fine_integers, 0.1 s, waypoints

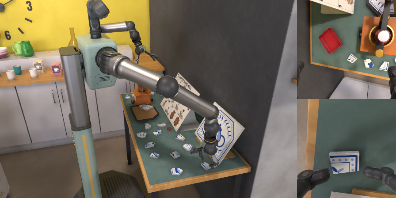R 463 -577 22, -1 2 -100, -12 99 2, 46, tips 0 -32 129, 23 103 129, 0 31 131, -23 102 129. L 493 356 325, 28 -21 -94, -93 16 -32, 126, tips 0 76 145, 23 -103 129, 0 -74 147, -23 -103 129. Base. Camera -192 -1390 903, 33 84 -44, 92 -38 -3
46303,-57652,2190,1893,-31259,-335,4561,0,-3240,12879,2303,10252,12919,0,3091,13073,-2303,10238,12944,49343,35595,32507,-19124,23232,-5342,12610,0,7555,14499,2303,-10279,12905,0,-7407,14654,-2303,-10278,12907,0,0,0

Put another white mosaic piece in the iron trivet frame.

46224,-57681,1215,2026,-31292,-319,4588,0,-3217,12882,2303,10210,12980,0,3059,13073,-2303,10196,12943,49325,35664,32489,-19125,23233,-5342,12610,0,7575,14485,2303,-10274,12915,0,-7408,14653,-2303,-10274,12915,21,-14,-7
